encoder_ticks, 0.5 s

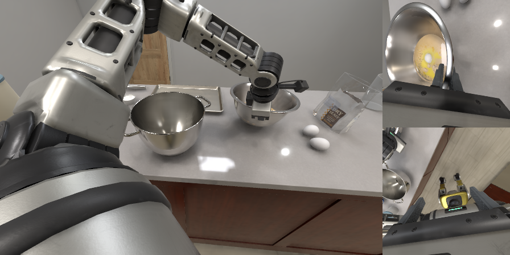R joints 156 8 -102 77 -26 104 -110, 280 12 447, 0 0 -100, 0 -100 0, 110. L joints -56 141 44 103 79 -49 4, 552 226 120, 51 5 -86, -76 -44 -48, 13. Torso joints 460. Camera 96 65 426, 49 57 -66, 76 -65 0
3821,2137,884,2919,1752,3232,793,110,1413,3657,2545,3223,2951,1486,2095,13,460

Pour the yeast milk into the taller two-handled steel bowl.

3823,2139,885,2923,1753,3230,795,110,1500,3665,2554,3255,2991,1381,2192,0,460
